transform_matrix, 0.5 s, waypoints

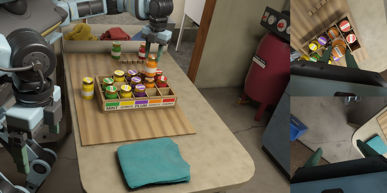R 379 -324 1040, 0 0 -100, 0 100 0, 110. L 499 352 969, 0 0 -100, 96 -26 0, 42. Base. Camera 625 -697 1470, -10 83 -55, 97 21 13
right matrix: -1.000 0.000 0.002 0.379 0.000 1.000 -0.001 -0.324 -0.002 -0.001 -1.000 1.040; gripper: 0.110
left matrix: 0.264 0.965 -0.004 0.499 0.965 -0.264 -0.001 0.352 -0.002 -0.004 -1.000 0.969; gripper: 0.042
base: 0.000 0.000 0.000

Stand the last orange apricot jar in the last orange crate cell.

right matrix: -1.000 0.000 0.001 0.379 0.000 1.000 0.000 -0.324 -0.001 0.000 -1.000 1.040
left matrix: 0.264 0.964 -0.002 0.533 0.964 -0.264 -0.003 0.282 -0.003 -0.002 -1.000 0.970; gripper: 0.034
